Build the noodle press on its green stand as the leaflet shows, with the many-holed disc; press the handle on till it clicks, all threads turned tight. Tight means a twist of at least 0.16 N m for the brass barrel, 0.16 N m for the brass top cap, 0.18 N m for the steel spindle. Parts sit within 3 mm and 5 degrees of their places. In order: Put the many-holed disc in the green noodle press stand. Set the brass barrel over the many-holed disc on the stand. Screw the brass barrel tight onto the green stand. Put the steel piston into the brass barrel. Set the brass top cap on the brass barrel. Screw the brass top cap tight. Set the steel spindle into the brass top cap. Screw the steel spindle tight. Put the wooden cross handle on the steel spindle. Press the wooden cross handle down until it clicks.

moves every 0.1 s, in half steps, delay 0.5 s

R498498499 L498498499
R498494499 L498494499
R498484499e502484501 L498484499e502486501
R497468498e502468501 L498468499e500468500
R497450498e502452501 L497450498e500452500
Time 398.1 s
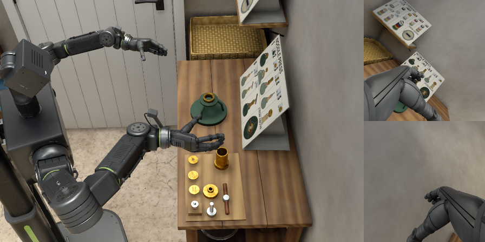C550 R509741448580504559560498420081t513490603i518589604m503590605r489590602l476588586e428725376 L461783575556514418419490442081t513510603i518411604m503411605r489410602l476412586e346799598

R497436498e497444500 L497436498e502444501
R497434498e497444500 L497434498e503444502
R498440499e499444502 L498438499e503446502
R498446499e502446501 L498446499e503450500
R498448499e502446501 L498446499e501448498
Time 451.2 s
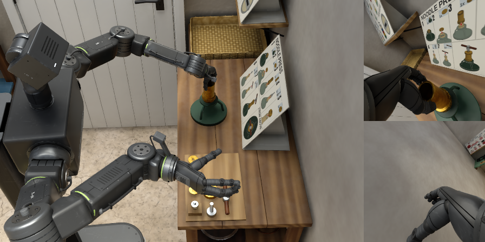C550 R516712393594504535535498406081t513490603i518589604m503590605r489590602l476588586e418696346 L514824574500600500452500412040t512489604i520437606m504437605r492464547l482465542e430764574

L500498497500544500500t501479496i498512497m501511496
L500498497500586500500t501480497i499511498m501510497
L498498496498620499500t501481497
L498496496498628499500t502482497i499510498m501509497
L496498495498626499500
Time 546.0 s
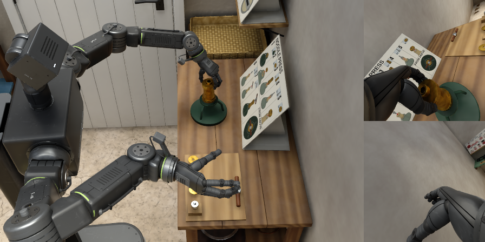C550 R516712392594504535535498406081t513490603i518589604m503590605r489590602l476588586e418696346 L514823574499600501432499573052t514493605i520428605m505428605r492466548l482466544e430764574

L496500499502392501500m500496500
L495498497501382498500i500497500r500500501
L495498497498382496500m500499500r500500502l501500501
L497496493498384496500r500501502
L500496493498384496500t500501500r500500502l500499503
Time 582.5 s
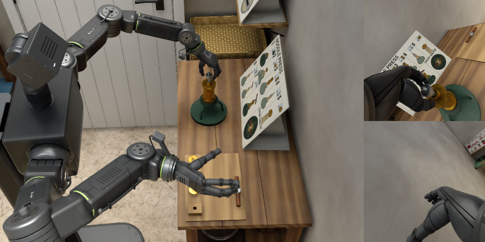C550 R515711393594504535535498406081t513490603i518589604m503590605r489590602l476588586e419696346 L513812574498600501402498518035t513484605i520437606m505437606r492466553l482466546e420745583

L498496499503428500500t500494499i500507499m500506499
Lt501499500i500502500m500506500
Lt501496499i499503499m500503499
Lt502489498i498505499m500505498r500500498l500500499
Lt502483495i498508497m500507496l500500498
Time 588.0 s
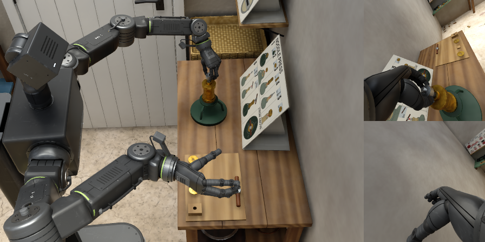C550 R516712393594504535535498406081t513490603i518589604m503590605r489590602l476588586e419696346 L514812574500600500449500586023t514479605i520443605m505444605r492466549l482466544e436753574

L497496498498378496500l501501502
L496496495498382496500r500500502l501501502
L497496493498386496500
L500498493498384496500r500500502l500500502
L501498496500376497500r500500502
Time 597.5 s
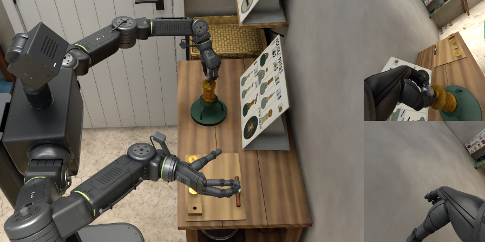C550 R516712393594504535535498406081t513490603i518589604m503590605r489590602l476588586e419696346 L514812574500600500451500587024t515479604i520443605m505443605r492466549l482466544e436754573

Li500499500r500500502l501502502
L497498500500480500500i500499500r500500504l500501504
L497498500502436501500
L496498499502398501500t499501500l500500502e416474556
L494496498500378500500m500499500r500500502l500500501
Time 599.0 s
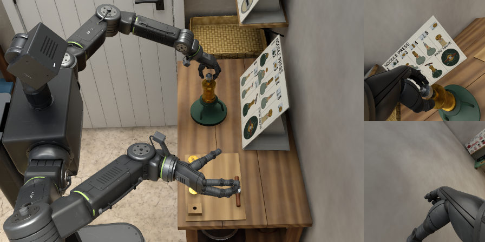C550 R516712393594504535535498406081t513490603i518589604m503590605r489590602l476588586e419696346 L513813574498600499402498481034t512484604i520438605m505437605r491466555l482467550e420747583

Li500499500m500504500
Lt502490498i499503499m500503499
Lt503475492i499510497m500510496r500500498l500500498
Lt503471489i498513496m500512494l501500498
Li498514496m500513495r500500497
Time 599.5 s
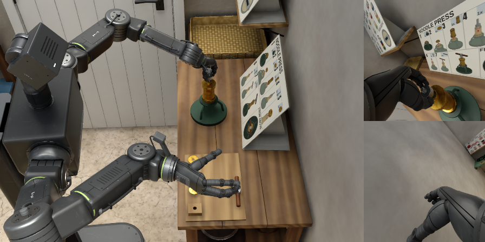C550 R516712392594504535535498406081t513490603i518589604m503590605r489590602l476588586e419696346 L514812574500600500443500418024t512480605i520443605m505442605r491466555l482467550e429749578

Li498514496l501499498
L497498500500502500500t503473490m499513495r500500498
L497498500500522500500t503472488r500500498l500500498
L497498500500552500500t503471488i498515495m499514494r500500498l500500498
L497498500500578500500t503470487r500500498
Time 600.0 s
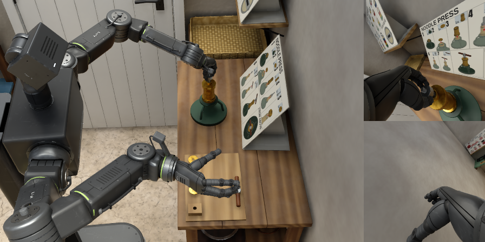C550 R516712393594504535535498406081t513490603i518589604m503590605r489590602l476588586e418696346 L514812574500600500443500418021t513477604i520444605m505444605r491466553l482467548e430749578

L497498500500590500500t503467485i498517494m501516493r500500498l500499498
L497500500500594500500t503464482i498519493m501517492r500499498
L498500499498596499500t502464482r500499498l500499498
L498498499500588497500
L500498497500576497500i496518493r500499499
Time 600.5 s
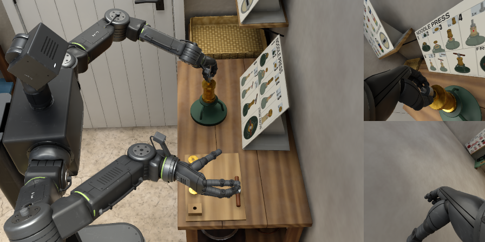C550 R516712393594504535535498406081t513490603i518589604m503590605r489590602l476588586e419696346 L514812574499600500426500433020t514477604i520444605m504445605r492466550l482466545e426749580

L500498497500566497500
L500498497500562500500
L498498496500560500500
L498498496501560498500
L497498493500546497500t498464482m499515493r500499499
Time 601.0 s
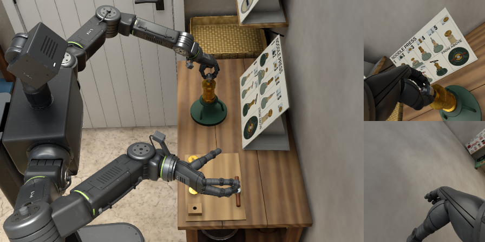C550 R516711393594504535535498406081t513490603i518589604m503590605r489590602l476588586e419696346 L514812574500600500400500492019t515477604i522445605m506445605r492465548l482465543e419748583

L497498493500528497500e511502495
L497498493500512500500t495464482
hold
hold
L498498496500500500500
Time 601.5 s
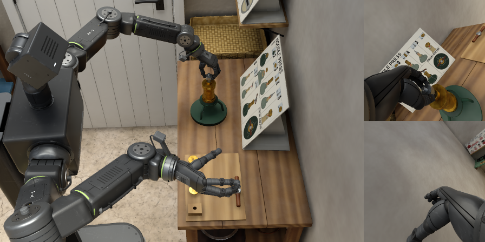C550 R516712393594504535535498406081t513490603i518589604m503590605r489590602l476588586e419696346 L514812575500600500406500534019t518477604i521444605m506446605r492465547l482465543e421750582

Lt494464482
hold
hold
Lt493464482
L500498497500500500500
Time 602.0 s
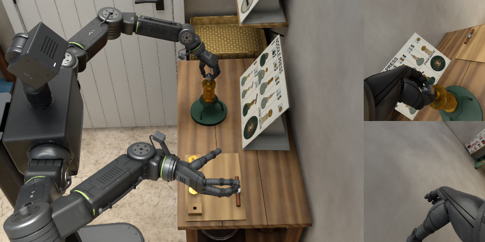C550 R516712393594504535535498406081t513490603i518589604m503590605r489590602l476588586e419696346 L514812575500600500407500538019t518477604i521444605m505446605r492464547l482465543e421749582

hold
hold
Lt492464482
Lt494477491i498511496m500509496
L498498496t499496499i500502499m500502499
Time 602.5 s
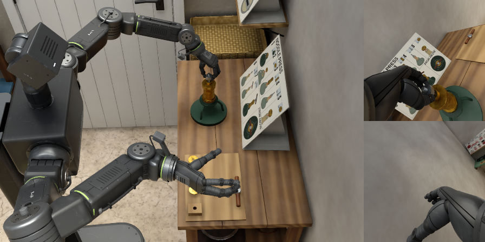C550 R515711393594504535535498406081t513490603i518589604m503590605r489590602l476588586e419696346 L514812575500600499407501537019t517477604i521444605m505446605r492464547l482465543e421749582

L496498495502502501500t500501500i500499500m500499500
L496498495502500501500t500501500i500498500m500498500
Lt500501500i500498500m500498500
L497498498500498500500t500501500i500497500m500498500
L497496498500496500500t499507499i500493500m500492500r500501502l500500501
L498490499t497509499i500493500m500491500r500501503l501502503
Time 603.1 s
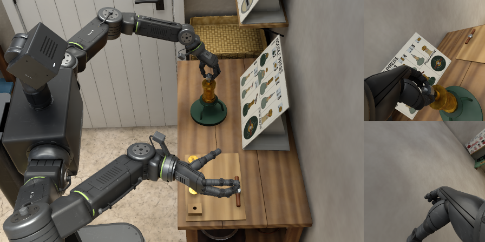C550 R516712393594504535535498406081t513490603i518589604m503590605r489590602l476588586e419696346 L514812574500600499407501537021t517478604i521444605m505445605r492464547l482465543e421749582

L497480500t497506500i499495500m500494500r500503504l501502504
L497464500500498500500t497502500r500501505l500501503
L499452494500496500500
L502446484500494500500r500500503l500500501
L505452465500494500500l500500501
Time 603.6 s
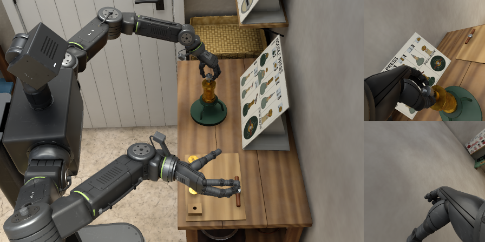C550 R516712393594504535535498406081t513490603i518589604m503590605r489590602l476588586e418696346 L514812574500600500407500536032t517483604i521438605m505439605r492465548l482465543e421749582

L512466435500494500500r500500502
L517484407500494500500l500500501
L523500384500494500500l501500502
L526514374500494500500t499498500e548500478
L527526372500494500500t500492499i500504500m500503499r500500499e558506470
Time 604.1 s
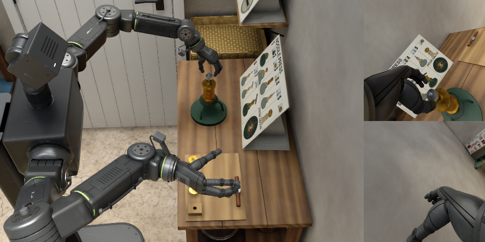C550 R516712393594504535535498406081t513490603i518589604m503590605r489590602l476588586e419696346 L514803572500600500405500532039t513487604i520435605m505435605r492466554l482467547e420746583

L526538374500492500500t500498500i500501500m500501500r500500501l500500501e565512463
L526550376t500491499i500505500m500504499r500500499l500500499e567520457
L525558378498494499500t500503501i500499501m500499501r500500501l500500501e569526451
L523562381500494497500
L523564381500492497500l500500501
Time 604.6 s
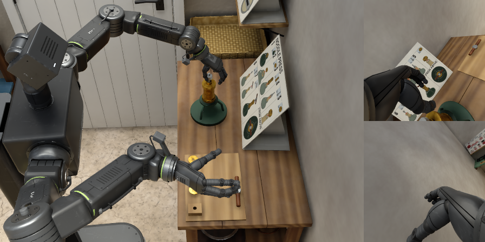C550 R516712393594504535535498406081t513490603i518589604m503590605r489590602l476588586e419696346 L519803552499600500404499528039t513486604i520435605m505435605r492466555l482467549e428746580

L523566381i500499500
L523566381500494500500
L525564383500494500500
L525564383500492500500e556546407
L525564383500492497500e552548399
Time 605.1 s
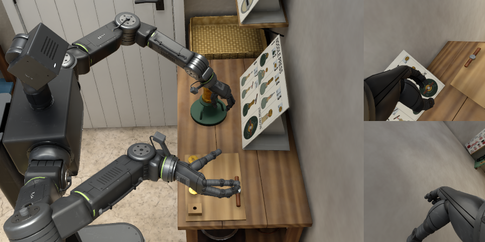C550 R516712393594504535535498406081t513490603i518589604m503590605r489590602l476588586e418696346 L525816524500600500403500523036t513484604i520436606m505436605r492466556l482467550e442752569

L525564383500494497500e548546392
L525564383500494497500e542546382
L524562387501494498500
L521564395500492500500
L516560411
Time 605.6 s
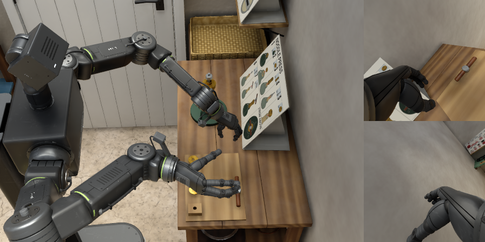C550 R516712392594504535535498406081t513490603i518589604m503590605r489590602l476588586e418696346 L531830498499600500402499518037t513485605i520436606m505436605r492466556l482467550e455762551

L511558436501494498500
L505548462500494497500
L502534484
L500522497
hold
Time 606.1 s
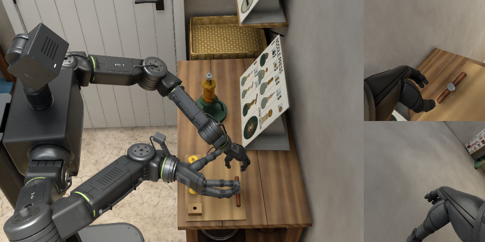C550 R516712392594504535535498406081t513490603i518589604m503590605r489590602l476588586e418696346 L536844475499600500401499514037t513485605i520436606m505436605r492466556l482467550e461771526

hold
hold
hold
hold
hold
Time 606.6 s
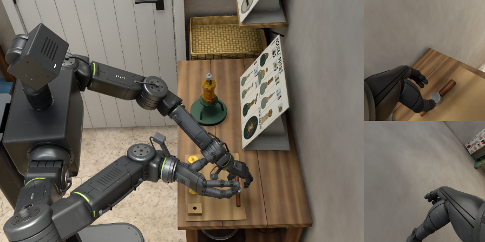C550 R516712392594504535535498406081t513490603i518589604m503590605r489590602l476588586e418696346 L537851469500600499401500511037t513485605i520436606m505436605r492466556l482467550e460776516

hold
hold
hold
L498498503
hold
L497498505
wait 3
L497504500
L496512502500498500500
L496526502
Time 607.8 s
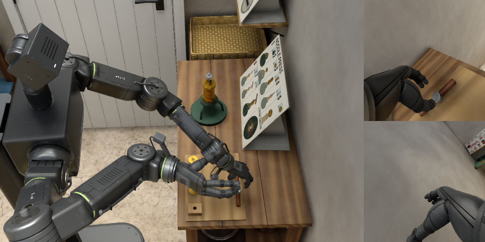C550 R516712392594504535535498406081t513490603i518589604m503590605r489590602l476588586e418696346 L537851470500600500401500511037t513485605i520436606m505436605r492466556l482467550e460776516

L498534503
L498540503
L496538502
L496530502
L496520502t500497500i500504500m500503500
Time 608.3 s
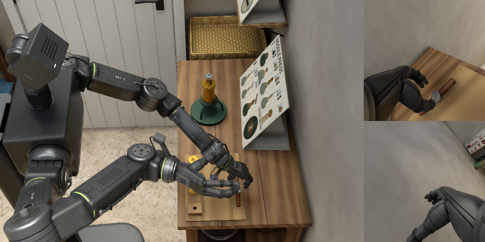C550 R516712392594504535535498406081t513490603i518589604m503590605r489590602l476588586e418696346 L537854470500600500401500510037t513485605i520436606m505436605r492466556l482467550e460777515

L497510500t500495500i500506500m500505500
L496504502t500495500i500506500m500505500
Lt500495500i500506500m500505500
Lt500496500i500506500m500505500
Lt500496500i500506500m500505500
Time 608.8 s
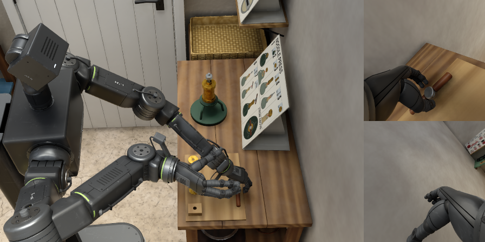C550 R516712392594504535535498406081t513490603i518589604m503590605r489590602l476588586e418696346 L537861470500600500401500510036t513485605i520437606m505436605r492466556l482467550e458781508

Lt500501500i500503500m500505500
Li500501499m500505500
Lm500506500
Lt500495499i500504499m500501499
Lt501487498i499507499m500503498r500500498l500500498
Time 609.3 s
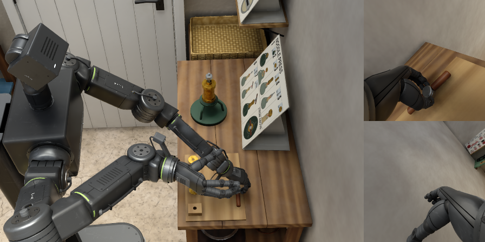C550 R516712392594504535535498406081t513490603i518589604m503590605r489590602l476588586e418696346 L537862470500600500401500510022t513479605i520445606m505444605r492466556l482467550e457781507

Lt501486497i499507499
Lt501486497i499508498m500505498r500500497l501500498
Lt501486496l501500498
Li498509497r500500498
L497492500t502486496m500505498r500500498l500500498
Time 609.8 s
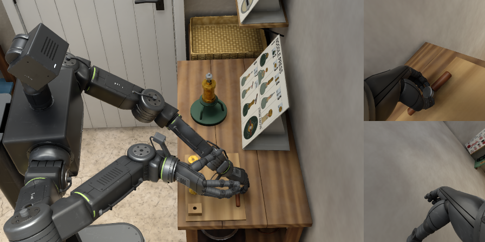C550 R516712392594504535535498406081t513490603i518589604m503590605r489590602l476588586e418696346 L537862470500600500401500510020t513479605i520447606m505448605r492466555l482467549e457781507

L496482502r500500498l500500498
L498466503
L495450507r500500498l500500498
L494434518t502485496i499510497r500500498e517464566
L489428536500502500500t502483495i499511496m500506497r500500498l500499498
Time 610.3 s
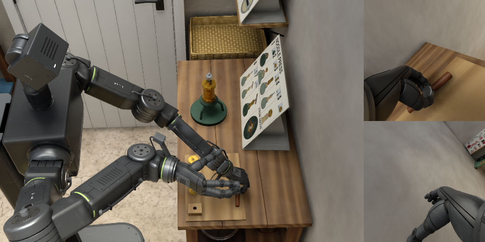C550 R516712392594504535535498406081t513490603i518589604m503590605r489590602l476588586e418696346 L537862470500600500401500510018t512478604i520447606m505448605r492466552l483467547e457781507

L484422564t502482495i498512496m500507497r500499498
L477422587
L475420605l500499499
L472420612e476446623
L471418617t503482494r499499499
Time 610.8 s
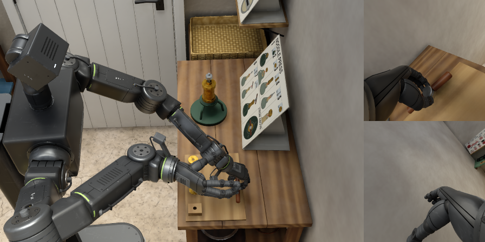C550 R516712392594504535535498406081t513490603i518589604m503590605r489590602l476588586e418696346 L537850473501600500401501511018t512478604i521447606m505448605r492466549l482466544e460776519

L471418617500502503500
L472416615
L473416614
L472414612499502502500e447440585
L472414612
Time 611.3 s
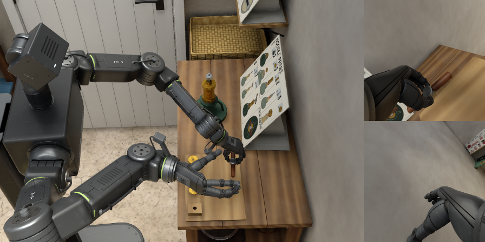C550 R516712392594504535535498406081t513490603i518589604m503590605r489590602l476588586e418696346 L532835493501600500401501511018t512478604i520447606m505449605r492465548l482465543e457766545

L472414612
L473414614
L473414614500502500500
L473416614
L472424615
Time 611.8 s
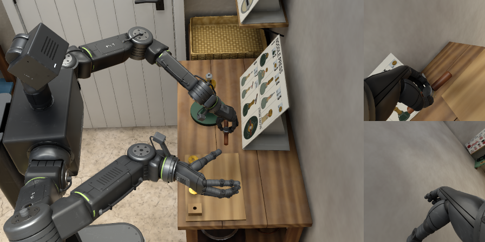C550 R516712392594504535535498406081t513490603i518589604m503590605r489590602l476588586e418696346 L526816519500600500401500512018t513478604i520447606m505449605r491465547l482465543e446754565

L472436620
L470458626
L470476628e443484528
L470496626502502501500
L472508615
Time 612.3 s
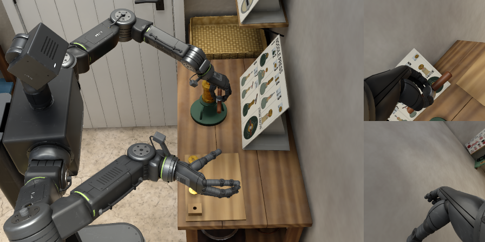C550 R516712393594504535535498406081t513490603i518589604m503590605r489590602l476588586e418696346 L521799543501600500401501513018t513478604i520447606m505449605r491465547l482465543e431745578

L477520587
L484526560
L491526530
L496520512
L497510500
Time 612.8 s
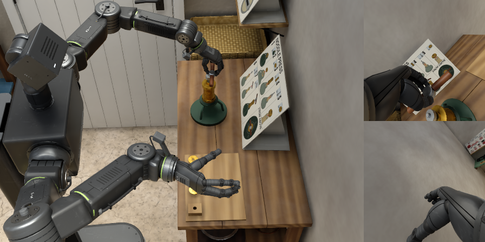C550 R516712393594504535535498406081t513490603i518589604m503590605r489590602l476588586e418696346 L516796567500600500401500514018t513478604i520447606m505449605r491465547l482465543e419743583

hold
hold
Lt503482495i498513495m500505498r500499500
hold
hold
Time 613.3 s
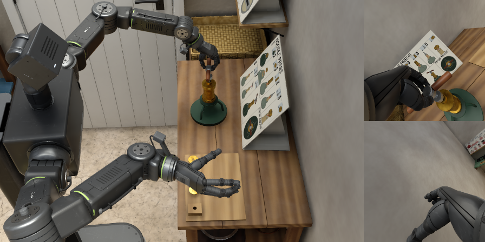C550 R516712393594504535535498406081t513490603i518589604m503590605r489590602l476588586e418696346 L514801574500600500401500514018t513478604i520447606m505449605r491465547l482465543e418745584

hold
hold
hold
L498498496
hold
L499498494
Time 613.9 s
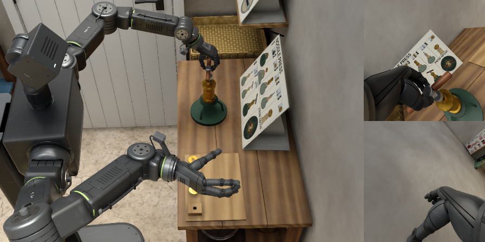C550 R516712393594504535535498406081t513490603i518589604m503590605r489590602l476588586e418696346 L514801574500600500401500514018t513478604i520447605m505449605r491464547l482465543e418745584

L498498496
hold
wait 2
L497502500498500499500
L499506502497500500500
L499508502497498500500
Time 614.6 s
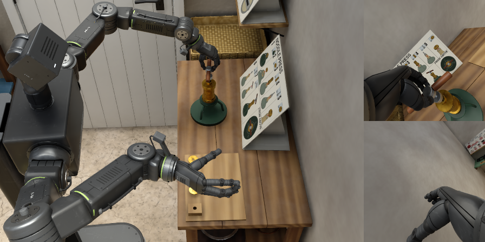C550 R516712393594504535535498406081t513490603i518589604m503590605r489590602l476588586e418696346 L514801574500600500401500514018t513478604i520447605m505449605r491464547l482465543e418745584

L500510500497498500500
L500510500
L500510500
L498510499498500499500
L498510499
L498510499
L498510499
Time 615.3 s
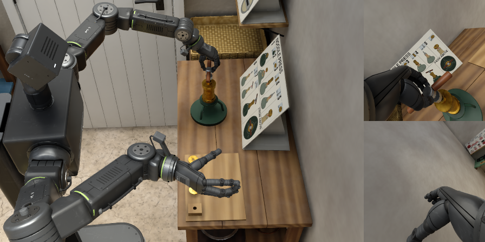C550 R516712393594504535535498406081t513490603i518589604m503590605r489590602l476588586e418696346 L514803574500600498401500513018t513478604i520447605m505449605r491464547l482465543e418745584

L497512498
L497512498
hold
hold
hold
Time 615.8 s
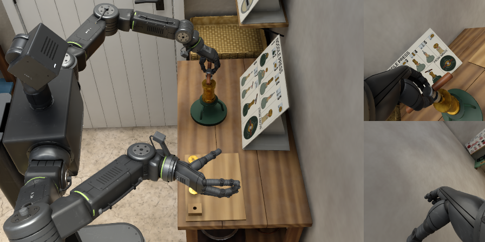C550 R516712393594504535535498406081t513490603i518589604m503590605r489590602l476588586e418696346 L514806574500600498401500513018t513478604i520447605m505449605r491464547l482465543e419746584

Lt502490498i499507498m500502500
L497500498500502500500t500499500i500501500m500501500
Lt500501500i500499500m500499500
L497500498500504500500t500501500i500499500m500498500
L497490498502500501500t500502500i500498500m500498500
L496480495503498500500t500503500i500498500m500497500
L496470495504496501500t500505500i499494500m500493500r500501502l500501502
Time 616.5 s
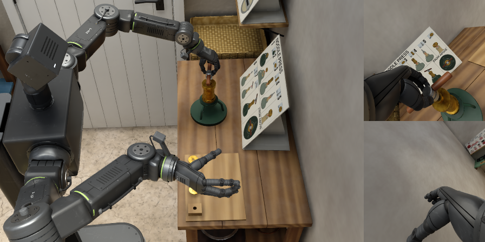C550 R516712393594504535535498406081t513490603i518589604m503590605r489590602l476588586e418696346 L514807575500600498401500513019t513479604i520447605m505448605r491464547l482465543e419747584

L495470497t500495500i499504500m500503500r500502508l500502507
L497478498503500500500t500493500i500506500
L497488498m500505500
Lt500494500i500507500m500506500
Lt500495500i500507500m500505500l501500501
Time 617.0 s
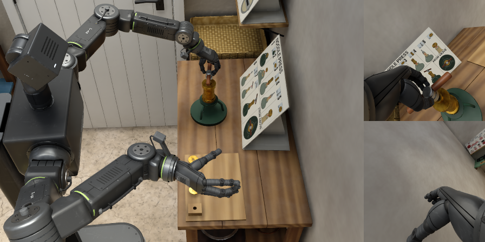C550 R516712393594504535535498406081t513490603i518589604m503590605r489590602l476588586e418696346 L514806574500600498401500514025t512482605i521444606m505445605r491464547l482465543e418746584

Lt500495500i500507500m500505500
Lt500495500i500507499m500506500
Lt500495500m500505500
Lt500495500m500505500
Lt500495500
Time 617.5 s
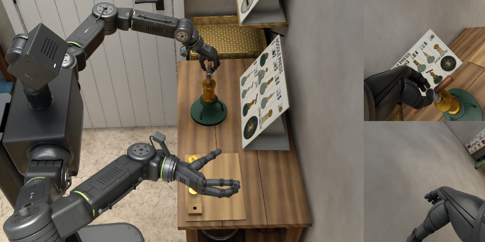C550 R516712393594504535535498406081t513490603i518589604m503590605r489590602l476588586e418696346 L514802574500600500401500513013t512475605i520450606m505449606r491466555l482467550e418745584

Lt500495500m500501500
L498502499t501493497i499504499m500504498l500500499
L498506499t502486494i498507497m499507496r500500497l500500498
L498510499t501488495i498506498l501500498
L497510500t500496499i499502499m500502499l501500498
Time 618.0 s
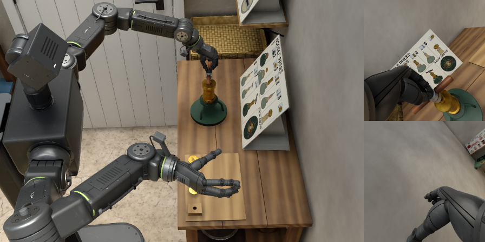C550 R516712393594504535535498406081t513490603i518589604m503590605r489590602l476588586e418696346 L514802574500600500401500513000t513468605i520458605m505457606r491466555l482467550e418745584

L497510500r500500498l501500498
L497514500t501491497i498504498m500504498r500500498l500500498
L497516500t502485494i497507497m499508496r500500498l500500498
L497520500t502484493i497508497r500500498l500500498
L497522500r500500498
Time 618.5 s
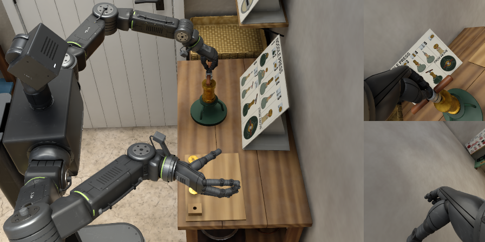C550 R516712393594504535535498406081t513490603i518589604m503590605r489590602l476588586e418696346 L514803574500600500401500513000t512464604i520459605m504459605r491466553l483467548e418746584

L499524502m501507496r500499498l500499498
Lr500499498
hold
hold
L499516502t503486494r500499499
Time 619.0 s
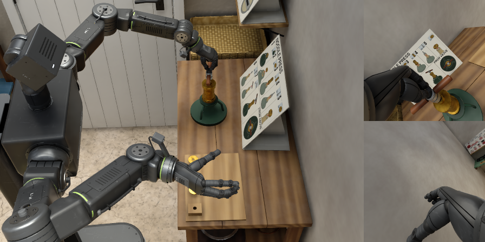C550 R515711392594504535535498406081t513490603i518589604m503590605r489590602l476588586e419696346 L514804573501600500401501513000t511463604i519459605m503460604r492466550l482467545e418746584

L499508502t502499500i502496501m502495501r500500501l500500501
L499490502t501527504i503477504m502474504r500501503l501501502
L496472502499498502500t501545501i503460502m501455502r500501507l500501504
L490454497496494499500t501548498i501454498m501460500
L480444493490488497500t501529495i498471495m501471496
L469448485482482494500t501511497m501489497r500500502l500500501
